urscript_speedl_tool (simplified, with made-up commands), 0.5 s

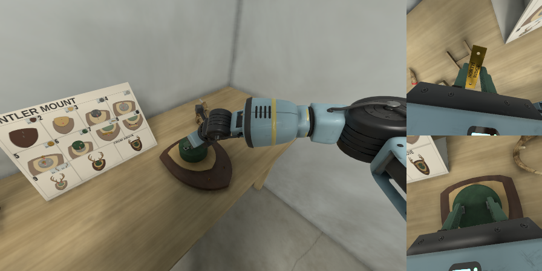R -42 413 426, -42 77 48, 75 0 67, 58. L -640 365 165, -1 100 0, 100 1 -1, 27. Base. Head 0 42. Camera 1368, 0 67 74, 100 0 0

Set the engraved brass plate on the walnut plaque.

right: speedl(in_tool([0.012, 0.008, -0.042, 0.00, -0.05, 0.00]), a=5)
right: rq_move(120)
left: speedl(in_tool([0.030, 0.231, -0.008, 0.00, 0.00, 0.18]), a=5)
left: rq_move(217)
set_base([0.000, 0.000, 0.000])
set_head([0.00, 0.00])
